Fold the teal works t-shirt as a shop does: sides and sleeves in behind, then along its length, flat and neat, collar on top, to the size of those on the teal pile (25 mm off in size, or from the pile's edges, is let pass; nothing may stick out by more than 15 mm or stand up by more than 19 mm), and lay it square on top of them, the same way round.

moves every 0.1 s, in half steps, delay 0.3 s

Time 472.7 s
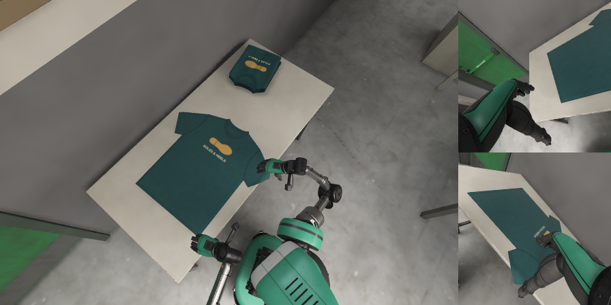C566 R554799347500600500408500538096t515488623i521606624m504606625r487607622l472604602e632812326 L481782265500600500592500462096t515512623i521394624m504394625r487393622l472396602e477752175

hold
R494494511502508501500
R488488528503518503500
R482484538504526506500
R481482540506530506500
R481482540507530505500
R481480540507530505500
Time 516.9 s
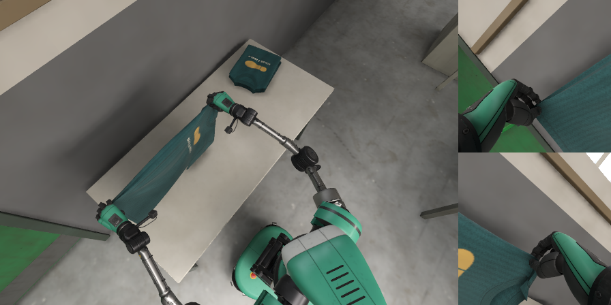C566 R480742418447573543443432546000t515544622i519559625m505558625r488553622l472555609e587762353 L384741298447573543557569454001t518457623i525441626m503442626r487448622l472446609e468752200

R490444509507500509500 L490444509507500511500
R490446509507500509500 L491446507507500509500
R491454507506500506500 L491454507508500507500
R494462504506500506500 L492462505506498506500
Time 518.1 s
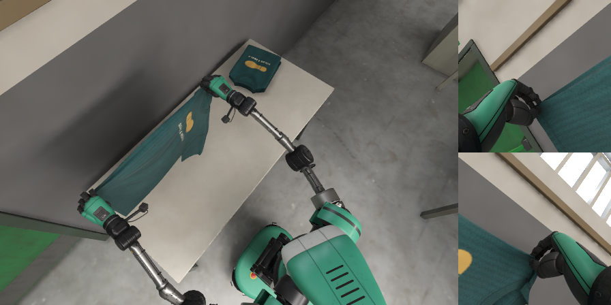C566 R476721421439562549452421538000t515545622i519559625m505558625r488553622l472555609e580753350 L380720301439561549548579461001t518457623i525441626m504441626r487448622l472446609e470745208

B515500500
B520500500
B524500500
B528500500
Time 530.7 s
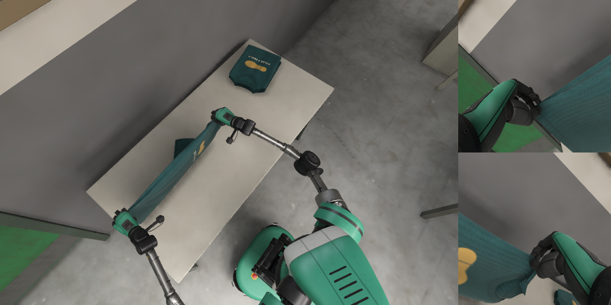C566 R485779414460586532433449554000t515544622i519558625m505558625r488553622l472555609e595775352 L389778294460586532567552446001t518458623i525441626m504442626r487448622l472446609e471762195

R509504493 L509504493
R516510485 L518510485
R522514480499500497500 L522514480499500497500
R526514482 L525516479
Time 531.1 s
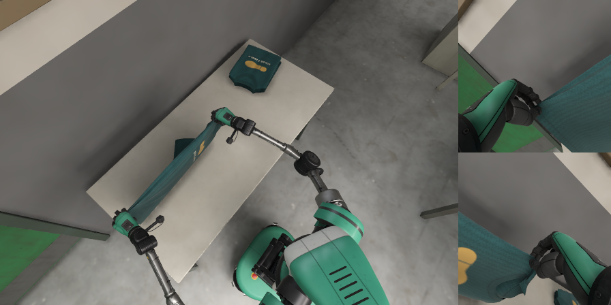C566 R485778414460586532433449554000t515544622i519558625m505558625r488553622l472555609e596775352 L389778294460586533567552446001t518458623i525441626m504442626r487448622l472446609e471762194

R526518480 L526518480499500497500
R527522478498500499500 L527522478
R528522476 L528522476496500499500
R530522475499500497500 L530524475
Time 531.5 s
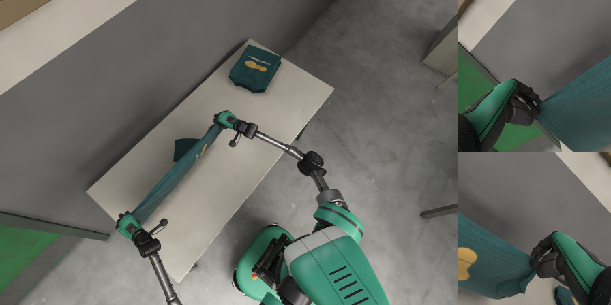C566 R490782410461586532432450554000t515544622i519558625m505558625r488553622l472555609e602778353 L394781290461586532567551446001t518458623i525441626m504442626r487448622l472446609e471764187

R533526474497500497500 L533526474499500497500
R534528472 L534528472499500496500
R534530472 L534530472
R534532472499500497500 L534530472497500497500t501471485
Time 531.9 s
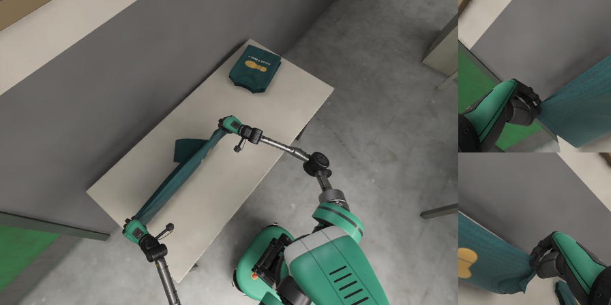C566 R496787405462587531432451555000t515544622i519558625m505558625r488553622l472555609e611781353 L400786285461587530568549446001t518458623i525441626m504442626r487448622l472446609e473766180

R534534472 L534532472
R535534472497500497500 L536536470
R536538470 L536540470499502497500i495520492r500501500l500501500
R536540470 L536540470
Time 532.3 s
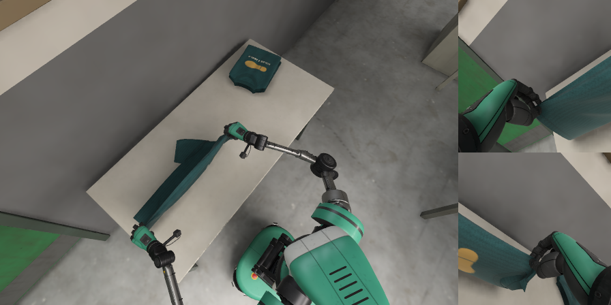C566 R503794399463588530432452555000t515544622i519558625m505558625r488553622l472555609e620783352 L407793279463588529569547445001t518458623i525441626m504442626r487448622l472446609e476767172

R536542470499500497500e545490493 L536540470499500497500
R535544472497500497500 L536542470497500497500i498521491
R535546472 L536544470i498521491
R536548470 L536548470m500511495
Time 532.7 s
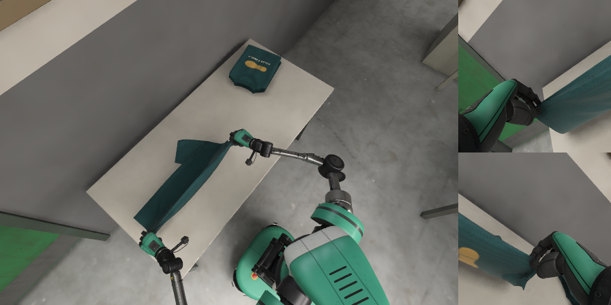C566 R511802393464589529431454556000t515544622i519558625m505558625r488553622l472555609e630782350 L414802273464589529569546444001t517458623i522441626m504442626r487449622l472447609e479768164

R536546470 L536546470499500497500
R535546472499500497500 L534546472
R535546472 L534546472
R534546472 L534546472
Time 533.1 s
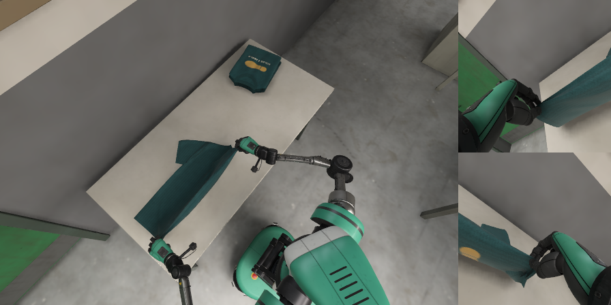C566 R519813386465589528431455556000t515544622i519558625m505558625r488553622l472555609e638781348 L423812266465590528570544444001t516458623i520441626m504442626r487449622l472447609e483768158

R533546474 L534546472500500500500
R533546474499500502500 L533546474
R532546475 L533546474502500501500
R530546475 L530546475501500503500
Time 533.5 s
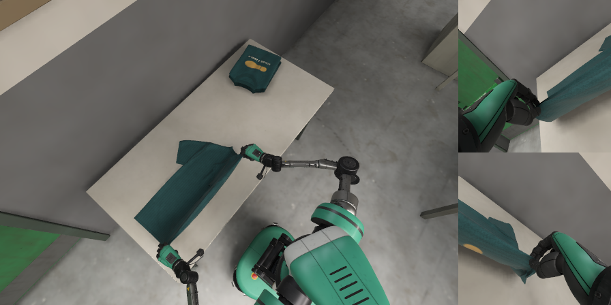C566 R526822381466590528430456556000t515544622i519558625m505558625r488553622l472555609e645779346 L429821261466590528570544444001t516458623i519441626m503442626r487449622l472447609e486768153

R530544477502500501500 L530544477501500503500
R530544477 L528544476
R527542478501500503500 L528542476502500501500
R526540480 L527540478
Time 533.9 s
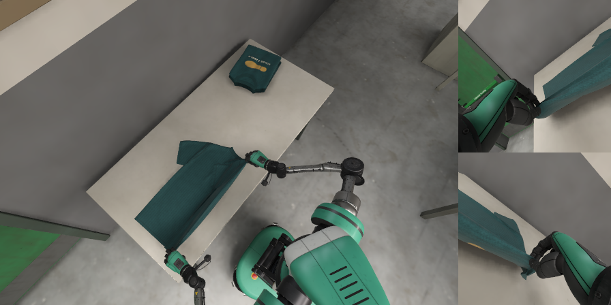C566 R532832376465589528431455556000t515544622i519558625m505558625r488553622l472555609e649778343 L436831256464589529569546444001t516458623i519441626m503442626r487449622l472447609e488768150

R526538480501500503500 L525538479501500503500
R524536481e508498496 L524538481
R521534482502500501500 L521536482501500503500
R521532484502500501500 L521532482
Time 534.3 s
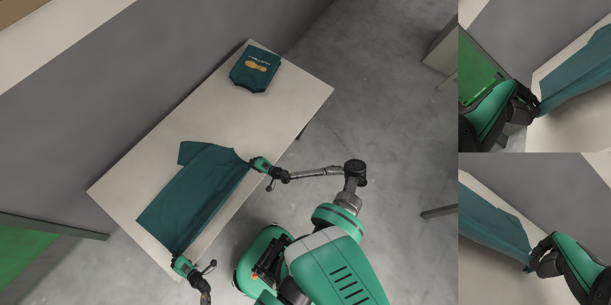C566 R538840371463588529431453555000t515544622i519558625m505558625r488553622l472555609e652778341 L442840251464588530569547445001t516458623i519441626m503442626r487449622l472447609e490769149

R521530484501500503500 L519528483502500501500
R517528487 L518528485502500501500e499504504
R515526488502500501500 L516526486501500503500
R515522488502500501500 L512520490
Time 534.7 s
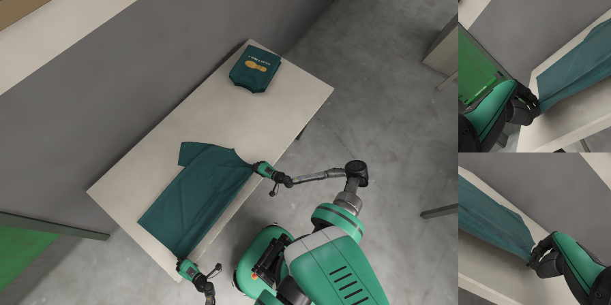C566 R543848367462587530432451555000t515544622i519559625m505558625r488553622l472555609e654779340 L446847247462587530568549445001t516458623i519441626m503442626r487449622l472447609e491771148

R509512493 L509514493
hold
hold
hold
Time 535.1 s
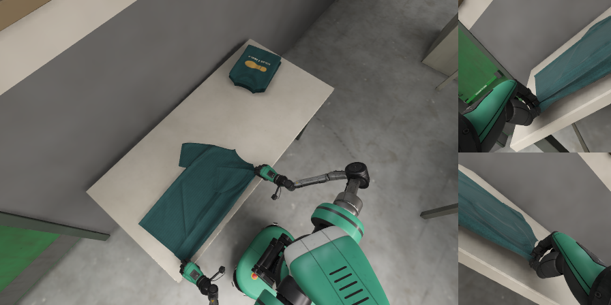C566 R546853365461587531432450554000t515544622i519559625m505558625r488553622l472555609e655780339 L449852245461587531567550445001t516458623i519441626m503442626r487449622l472447609e491772149

hold
hold
R499500502 L497500501
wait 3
R501498498t503523488i501483493m500492496 L502498501502500501500t503474487i500519492m501510496r500499500l500499500
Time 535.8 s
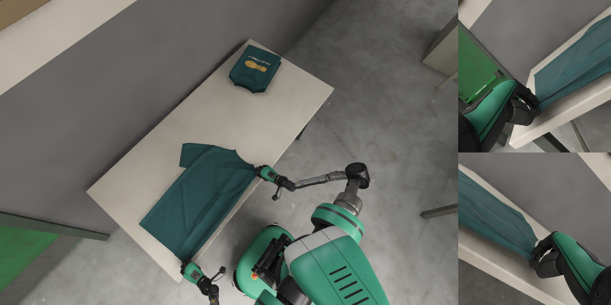C566 R546853365461587531432450554000t515544622i519559625m505558625r488553622l472555609e655780339 L449853245461587531567550445001t516458623i519441626m503442626r487449622l472447609e491772149

Rt501510496i501490497m499496498r500503500l500503500 L503498499t501486494i501512495m501506497r500496500l500496500
Rt500491502i501502500m499505500r500507499l500508500 L503500499t499506500i502499498m501496499r500489500l500489500
Rt499485502i500506500m500507500r500507499l499511500 Lt499513501i502495499m500493499r500485500
Rt499482502i501507499m500507500r500508500l499509500 Lt498514501i501494500m500493500r500490500
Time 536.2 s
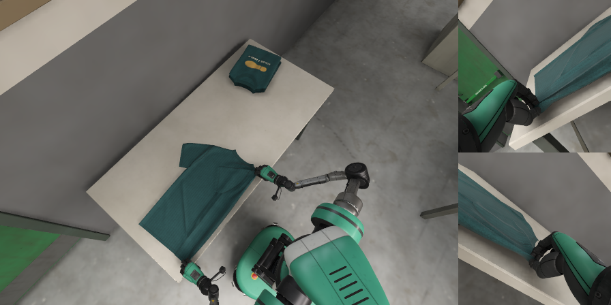C566 R546853365461587531432450554000t516544622i521559625m504558625r488554622l472555609e655780339 L449852245461586532567550446001t516458623i519441626m504442626r487448622l472446609e491772149

Rt499489501i501506500r500507500l500506500 Lt499512501i500494501l500494500
R500500500499500502500t500496500i500502500m500501500 Lt500504500i500498500m500499500
Rt500498500i500503500m500502500r500505500l501504500 Lt500502500i500498500m500498500r500498500l500495500
R503500499t500497500i500503500m500504500r500505500l501504500 Lt500502500i500497500m500496500r500495500l500495500
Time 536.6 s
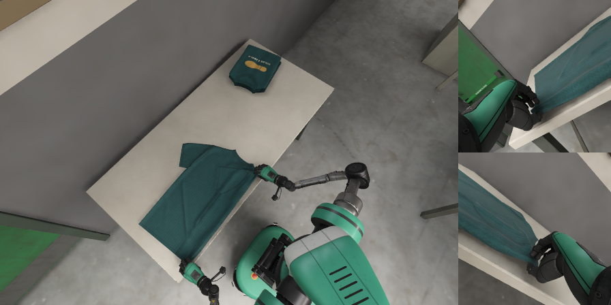C566 R546853365461587531432450554022t515528624i521565625m504565625r488563621l472566609e655780339 L449852245461586532567550446022t515472624i521435625m504435625r487435622l472436609e491772149

R503498499m500503500r500503500 L501498498m500497500r500496500
R503498497t500496500i500504500m500504500r500504500l500504500 L503498497t500504500i500496500m500496500r500495500l500496500
R503498497 L503498497
R504498495 L505498498
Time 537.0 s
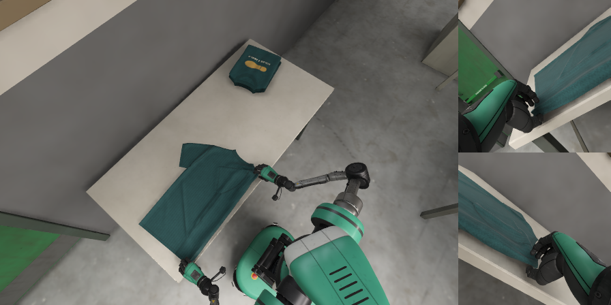C566 R546853365460586531433450554027t515526624i521568625m504568625r488569621l473571609e655780339 L449852245461586532567550446027t515474624i521432625m504432625r487431622l472429609e491772149

R506496496 L506498496
R506498494 L506498494
R509498493 L509496493
R512496490 L512496490
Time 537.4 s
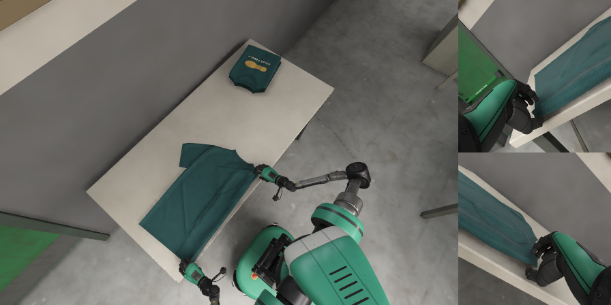C566 R547852364460586531433450554033t515523624i521571625m504571625r488571621l472573609e655779339 L450852244461586532567550446033t515477624i521429625m504429625r487428622l472427609e491771148

R514494490 L515494488
R515492488499500497500 L515492488499500497500
R516488486497500497500t500499500i500501500m500501500r500501500l500501500 L515488488t500501500i500499500m500499500r500499500l500498500
R515482488497500497500 L513484488497500497500
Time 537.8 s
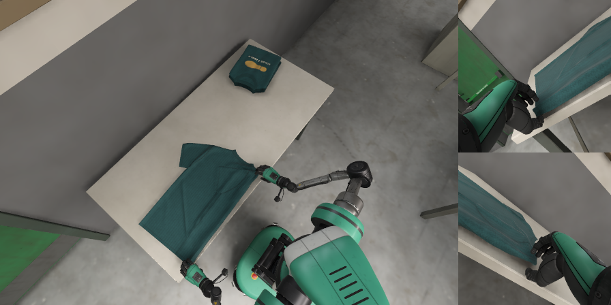C566 R549852362460586531433450554033t515523624i521571625m504571625r488571621l472573609e656776340 L453851242461586532567550446033t515477624i521429625m504429625r487428622l472427609e492769147

R512478490498500495500t500498500i500502500m500502500r500502500l500502500 L514478490497500497500t500502500i500498500m500498500r500498500l500498500
R509470493496500494500 L509468493496500494500
R506462496494500494500t500497500i500502500m500502500r500502500l500502500 L504460495495500492500t501502500i500498500m500498500r500498500l500498500
R500454500493500491500 L498454499493500491500
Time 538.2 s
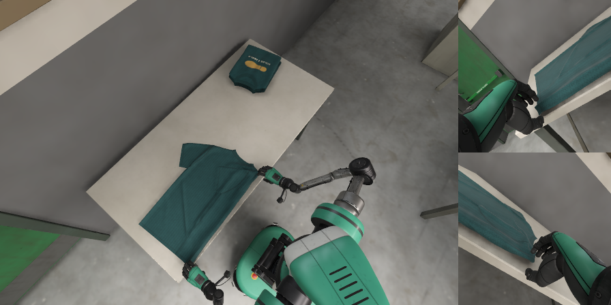C566 R552848359463588530431452555035t515522624i521572625m504572625r488572621l472574609e656768342 L456848240463588530568548445035t514478624i521428625m504428625r487427622l472425609e493765144

R495450502491500488500t500497500i500502500m500502500r500502500l500502500 L495450502491500490500t500502500i500498500m500498500r500498500l500498500
R491446507491500488500 L489444507491500490500
R487442512491500488500 L485440512491500488500
R482440515491500488500 L481440517491500488500
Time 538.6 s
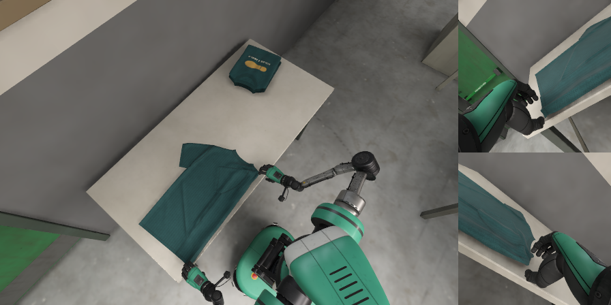C566 R553839359468592525429460557040t515519624i521574625m504574625r487575621l472576609e654755344 L456839239468591525571540443039t515480624i521426625m504426625r487425622l472423609e496758141

R479440518491500488500 L478440520491500488500
R474446520491500488500 L474446520491498488500
R472452524491500488500e467444503 L471452521491498490500
R472462524491500490500 L470462523493500491500
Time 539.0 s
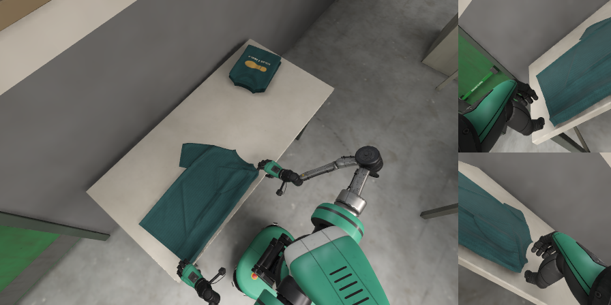C566 R549827362476595519426469560042t515518624i521575625m504575625r487575621l472577609e651742344 L453827242476595519574531440040t515481624i521425625m504425625r487424622l472423609e497754141

R474472520492500493500 L473472522495500492500
R483486513 L484486514
hold
L502498501500500500500
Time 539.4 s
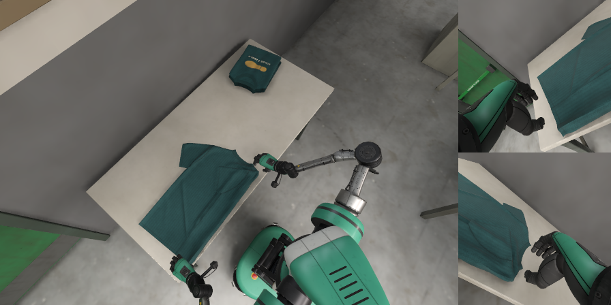C566 R544819366483598514424478561042t515518624i521575625m504575625r487576621l472577609e643732345 L447818247483598514576522439041t515481624i521425625m504425625r487424622l472423609e494757143

R503498499
hold
hold
B504500500
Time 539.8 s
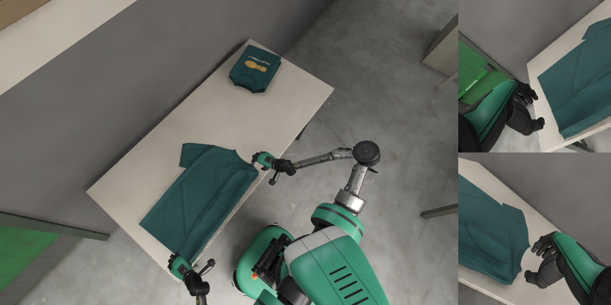C566 R543818367483598513424479561042t515518624i521575625m504575625r487576621l472577609e642731345 L447818247484598514577521439041t515481624i521425625m504425625r487424622l472423609e493758144

B510501500
B517503500
B524504500
B530504501
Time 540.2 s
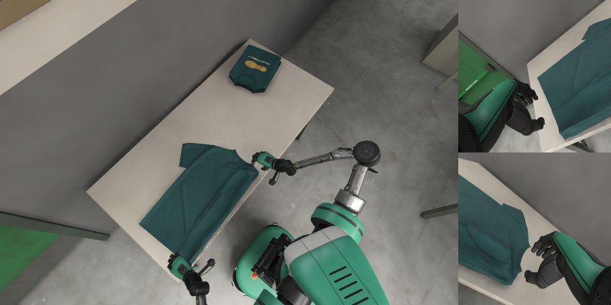C566 R542818368483598513424478561042t515518624i521575625m504575625r487576621l472577609e641731346 L446817248483598514576522439041t515481624i521425625m504425625r487424622l472423609e492758145

L496502501 B535504501
B539505501
R499500502 B542505500
B542506501
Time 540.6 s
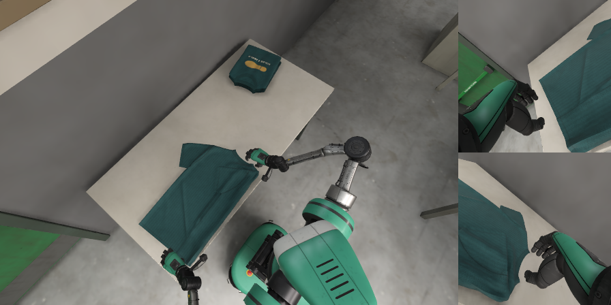C566 R531818374483598513424479561042t515518624i521575625m504575625r487576621l472577609e630731352 L435818254484598514577521439041t515481624i521425625m504425625r487424622l472423609e481758151

B542506501
B541506501
B539505500
B535504500
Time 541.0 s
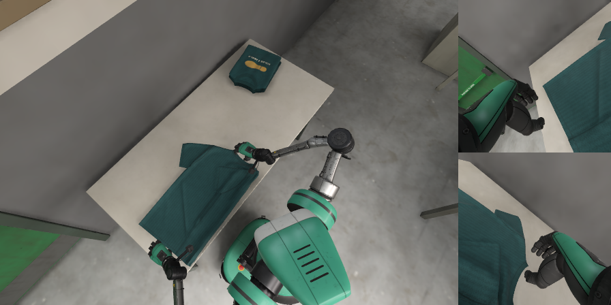C566 R515818383483598513424479561042t515518624i521575625m504575625r487576621l472577609e614731362 L419818263484598514577521440041t515481624i521425625m504425625r487424622l472423609e466758160

B530503501
B524503501
B518503500
B511502500
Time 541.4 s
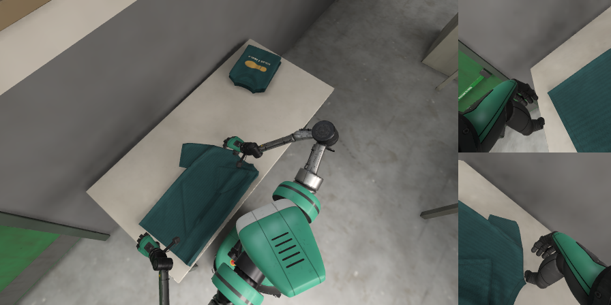C566 R502818392484598513424479561042t515518624i521575625m504575625r487576621l472577609e601731370 L406818271484598514577521440041t515481624i521425625m504425625r487424622l472423609e453758168

hold
hold
hold
hold
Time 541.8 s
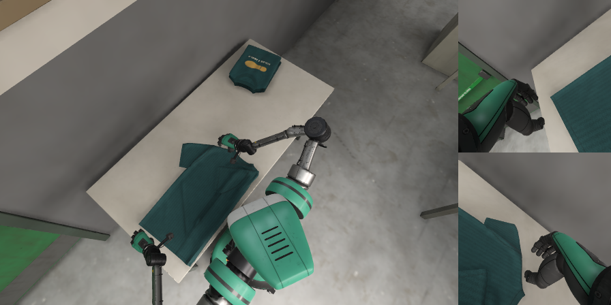C566 R497818394484598513424479561042t515518624i521575625m504575625r487576621l472577609e596731373 L401818274484598514577521440041t515481624i521425625m504425625r487424622l472423609e449758170

hold
hold
hold
hold
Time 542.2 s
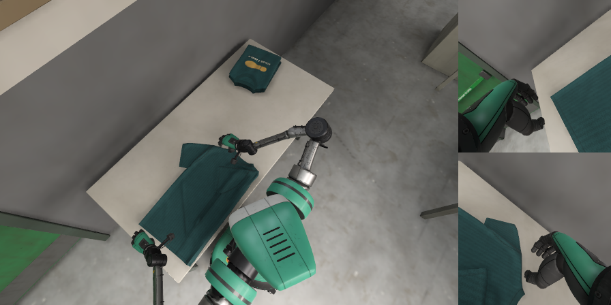C566 R497818394483598513424479561042t515518624i521575625m504575625r487576621l472577609e597731373 L402818273483598514577521440041t515481624i521425625m504425625r487424622l472423609e449758170

hold
R501498503
R503496516502504501500
R506492536503508503500e515516499
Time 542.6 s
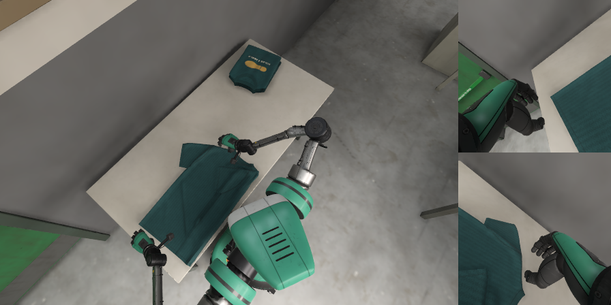C566 R497818394483598513424479561042t515518624i521575625m504575625r487576621l472577609e597731373 L402818273484598514577521440041t515481624i521425625m504425625r487424622l472423609e449758170

R511486557504514506500e526530499
R518484574505520508500e535542498
R525484590507524509500e533548497
R531490598505526508500e530562498
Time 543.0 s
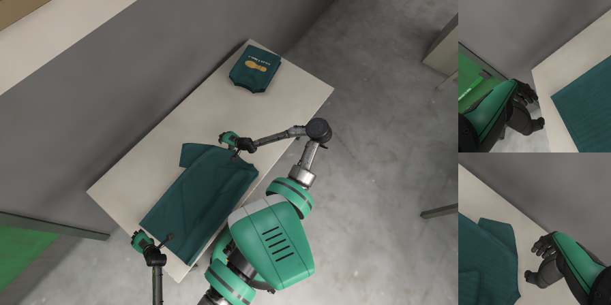C566 R498816401482597516428476565042t515518624i521575625m504575625r487576621l472577609e600734372 L402818273484598514577521440041t515481624i521425625m504425625r487424622l472423609e449758170

R536498602504528508500e533576497
R537510598500528506500e524588498
R531526590496528505500
R519542577492524504500e497604501
